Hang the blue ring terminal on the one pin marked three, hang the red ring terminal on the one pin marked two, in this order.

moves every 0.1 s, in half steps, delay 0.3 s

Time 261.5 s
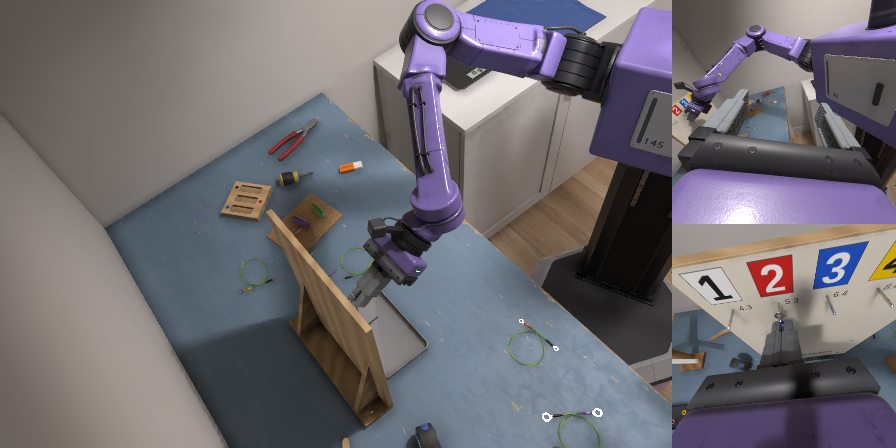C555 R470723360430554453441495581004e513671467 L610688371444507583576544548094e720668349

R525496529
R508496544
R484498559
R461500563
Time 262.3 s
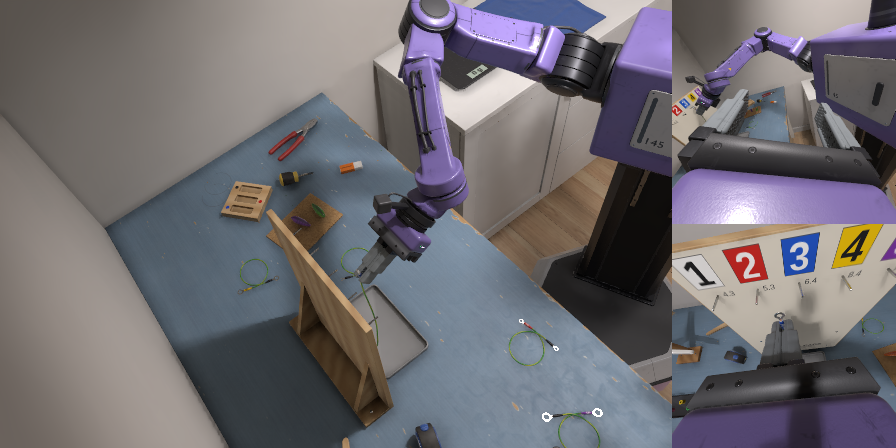C555 R471722372430554453441495581004e512675479 L610688371444507583576544548094e720668349

hold
hold
R498498501
hold
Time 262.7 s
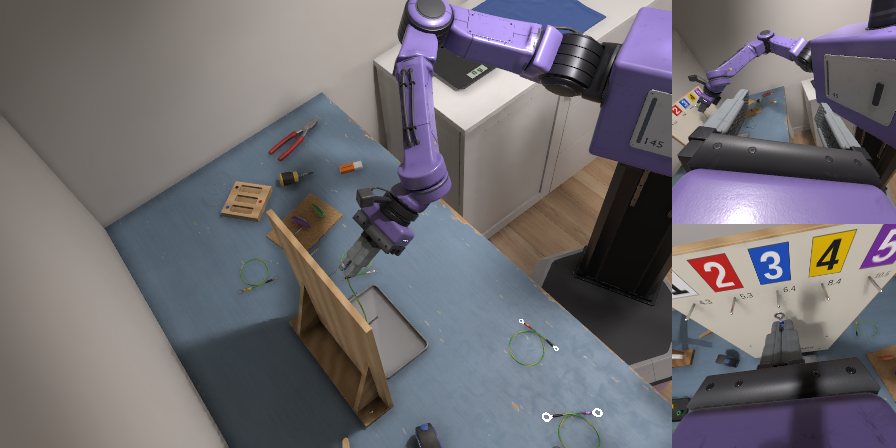C555 R466722375430554453441495581004e512679483 L610688371444507583576544548094e720668349

hold
hold
hold
hold
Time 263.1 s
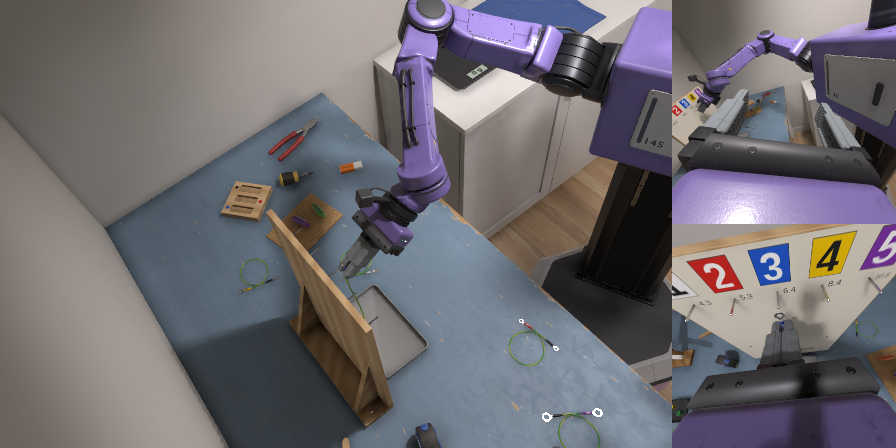C555 R465722375430554453441495581004e512679483 L610688371444507583576544548094e720668349

hold
R500500500
hold
hold
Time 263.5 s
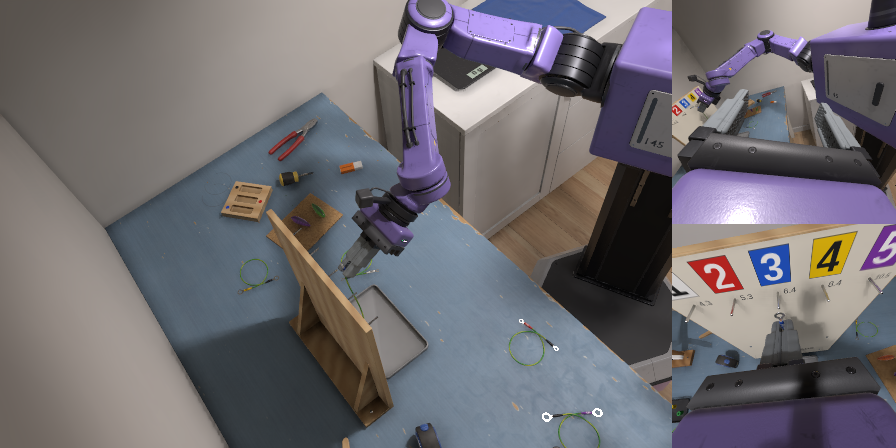C555 R465722375430554453441495581004e512679483 L610688371444507583576544548094e720668349

hold
hold
hold
hold
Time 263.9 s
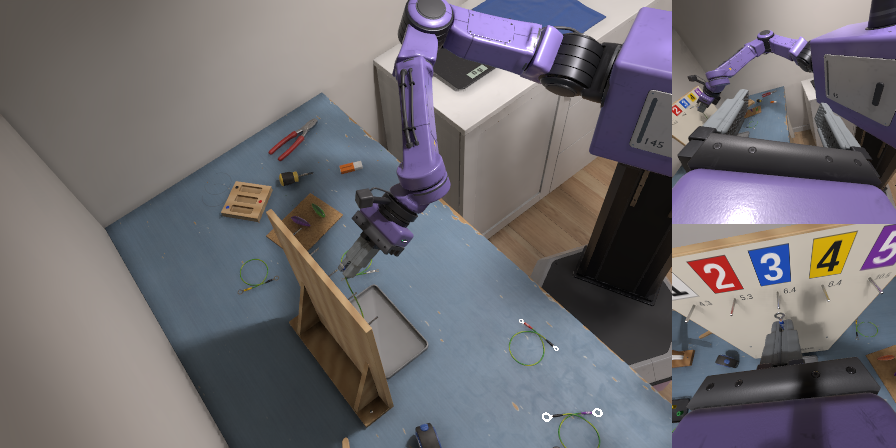C555 R465722375430554453441495581004e512679483 L610688371444507583576544548094e720668349

hold
hold
hold
R498500497
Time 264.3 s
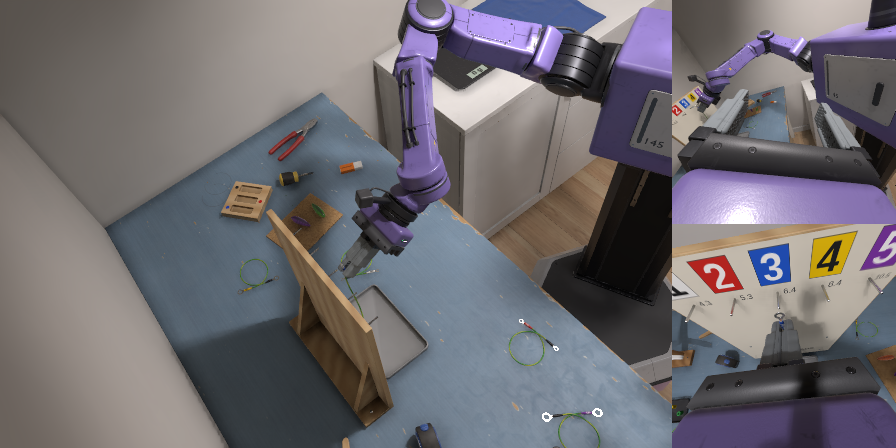C555 R465722375430554453441495581004e512679483 L610688371444507583576544548094e720668349

R494500494
R491500494
R489502493
R489502493
R490502492
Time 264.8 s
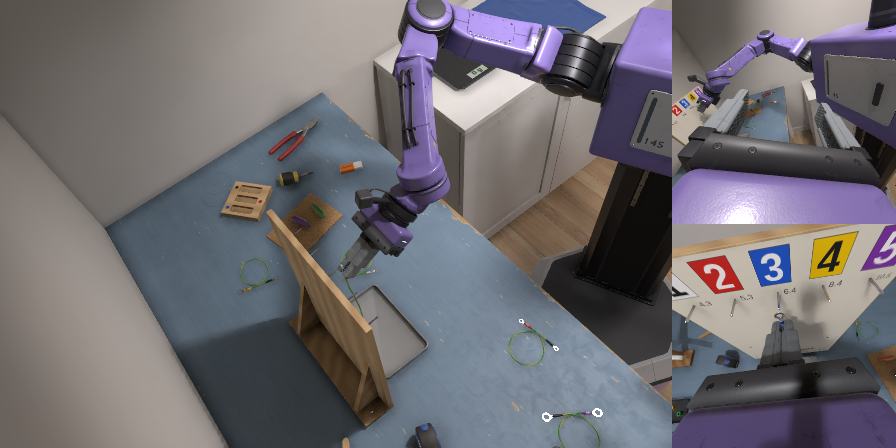C555 R465722375430554453441495581004e512679483 L610688371444507583576544548094e720668349

R489500493
R488500491
R488502491
R487502489
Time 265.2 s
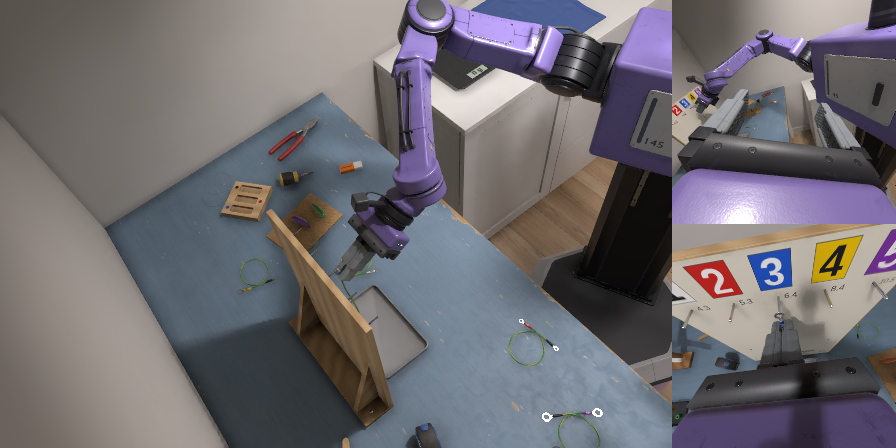C555 R463723373430554453441495581004e512678481 L610688371444507583576544548094e720668349

R487502489
R488502491
hold
hold
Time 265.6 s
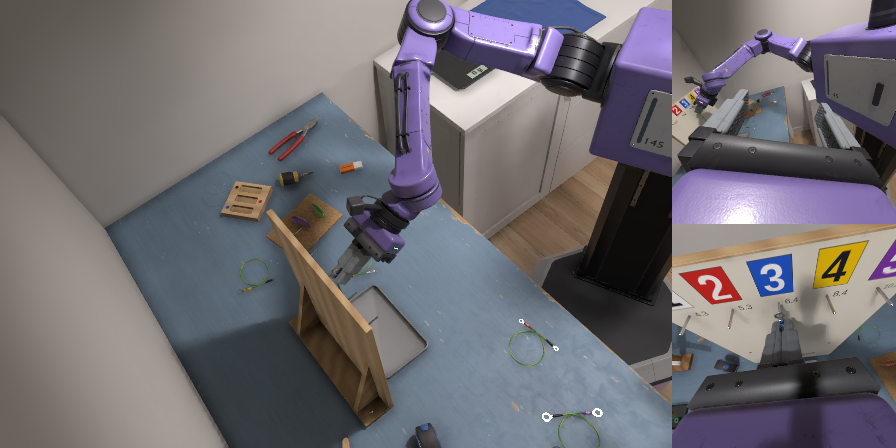C555 R461723372430554453441495581004e511677479 L610688371444507583576544548094e720668349

hold
hold
R500500500
hold
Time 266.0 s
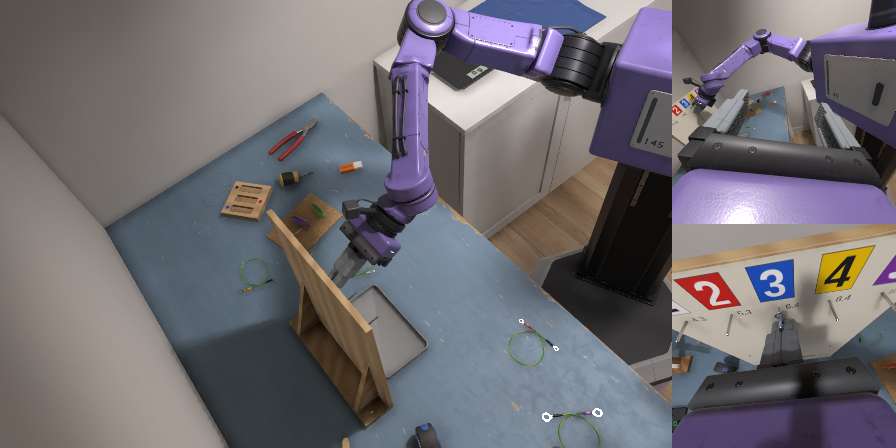C555 R460723371430554453441495581004e511677478 L610688371444507583576544548094e720668349

hold
hold
hold
R500500500500500500516
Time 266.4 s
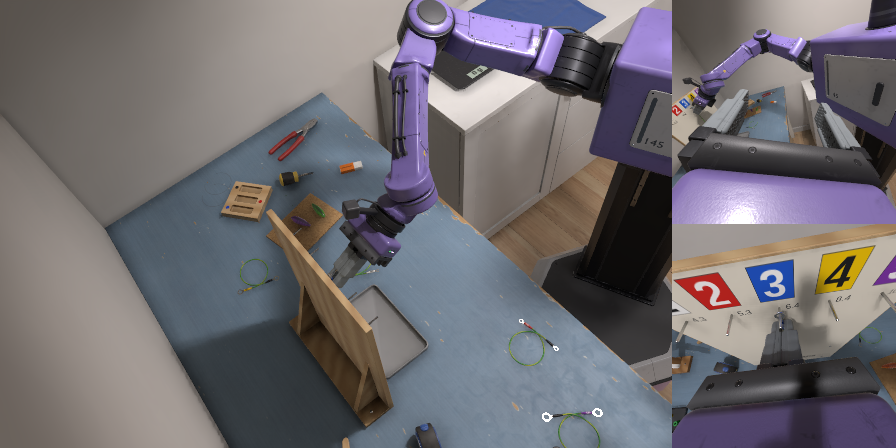C555 R460723371430554453441495581004e511677478 L610688371444507583576544548094e720668349

hold
hold
R500500500
hold
